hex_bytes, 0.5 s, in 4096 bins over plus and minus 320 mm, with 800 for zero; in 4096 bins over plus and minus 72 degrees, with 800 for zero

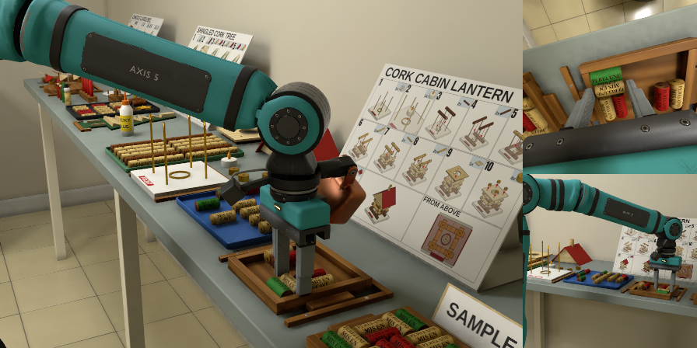R 43 398 764, 0 100 0, -46 0 89, 49. Camera 431, 0 31 95, 100 0 0

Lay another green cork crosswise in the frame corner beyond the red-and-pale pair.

7FE8077A17FE8038008B4
